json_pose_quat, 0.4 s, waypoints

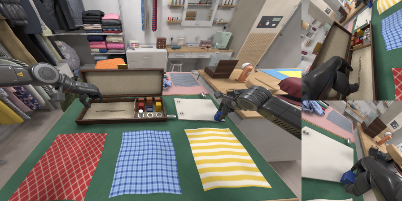R 535 -419 853, 0 0 -100, 91 -42 0, 27, tips 15 17 124, 15 76 126, 6 43 74, -10 40 66, -21 39 60. L 569 258 927, 15 10 -98, -57 82 0, 26, tips 15 -19 124, 15 -75 125, 6 -43 74, -10 -40 66, -21 -39 59. Base. Head -3 30. Camera 169 -5 1271, 77 -4 -64, -5 -100 1
{"right": {"position": [0.535, -0.419, 0.853], "rotation": [0.001, -0.843, -0.539, -0.002], "gripper": 0.027, "thumb": [0.015, 0.017, 0.124], "index": [0.015, 0.076, 0.126], "middle": [0.006, 0.043, 0.074], "ring": [-0.010, 0.040, 0.066], "little": [-0.021, 0.039, 0.060]}, "left": {"position": [0.569, 0.258, 0.927], "rotation": [0.085, -0.300, 0.950, 0.024], "gripper": 0.026, "thumb": [0.015, -0.019, 0.124], "index": [0.015, -0.075, 0.125], "middle": [0.006, -0.043, 0.074], "ring": [-0.010, -0.040, 0.066], "little": [-0.021, -0.039, 0.059]}, "base": [0.000, 0.000, 0.000], "head": [-0.051, 0.524]}

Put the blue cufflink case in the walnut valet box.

{"right": {"position": [0.536, -0.419, 0.854], "gripper": 0.018, "thumb": [0.015, 0.023, 0.124], "index": [0.015, 0.069, 0.126], "middle": [0.006, 0.044, 0.074], "little": [-0.021, 0.039, 0.059]}, "left": {"gripper": 0.025, "ring": [-0.010, -0.041, 0.066], "little": [-0.021, -0.039, 0.060]}}
